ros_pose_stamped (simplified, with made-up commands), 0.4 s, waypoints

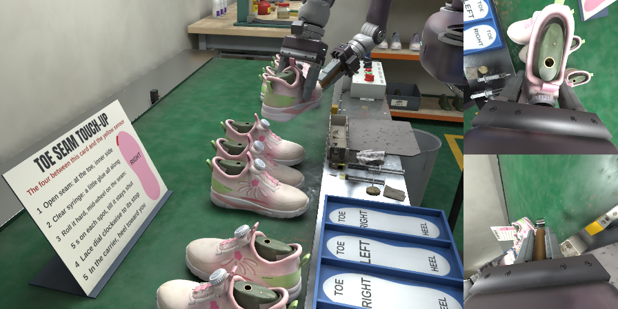R 410 -231 128, 50 63 -60, -37 -47 -80, 22. L 408 122 202, 10 36 -93, 97 -24 1, 65. Base. Camera 149 1017 512, 37 -81 -46, -91 -42 0
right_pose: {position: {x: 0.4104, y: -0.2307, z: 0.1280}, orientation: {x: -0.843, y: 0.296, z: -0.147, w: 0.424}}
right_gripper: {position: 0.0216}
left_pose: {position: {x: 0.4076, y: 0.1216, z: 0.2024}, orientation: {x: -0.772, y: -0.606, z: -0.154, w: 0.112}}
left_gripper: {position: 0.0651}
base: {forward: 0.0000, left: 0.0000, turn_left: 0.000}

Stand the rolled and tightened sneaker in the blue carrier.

right_pose: {position: {x: 0.4101, y: -0.2307, z: 0.1284}, orientation: {x: -0.843, y: 0.296, z: -0.148, w: 0.424}}
right_gripper: {position: 0.0122}
left_pose: {position: {x: 0.3097, y: 0.1821, z: 0.2035}, orientation: {x: -0.499, y: -0.845, z: -0.099, w: 0.167}}
left_gripper: {position: 0.0552}
